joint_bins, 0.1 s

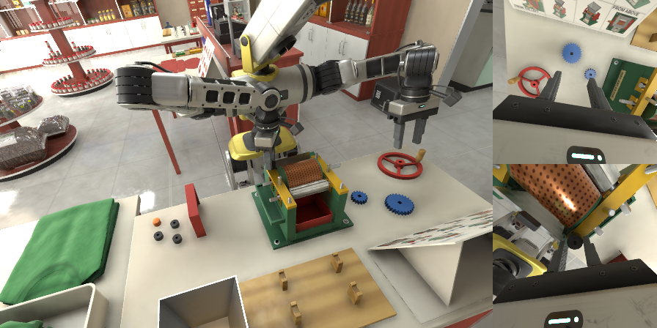R joints 125 24 -104 131 -64 71 38, 258 -51 198, 1 0 -100, 87 -49 0, 30. L joints 129 83 -107 128 -82 96 47, 345 327 232, 20 1 -98, 4 -100 0, 50. Torso joints 380. Base. Camera 809 -192 661, -77 10 -63, 21 97 -11

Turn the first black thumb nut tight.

127 130 127 127 127 129 125 67 128 128 128 127 128 128 128 116 128 128 128 128
